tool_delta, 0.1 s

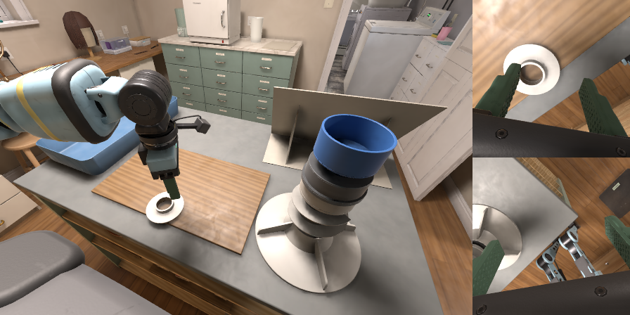R 426 171 77, 0 100 0, 54 0 -84, 110. L -145 342 293, 0 100 0, 23 0 -97, 64. Base. Head 23 42. Camera 479, 0 67 74, 100 0 0

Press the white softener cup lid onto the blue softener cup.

R500500500 L465484535500500500500 B500500500
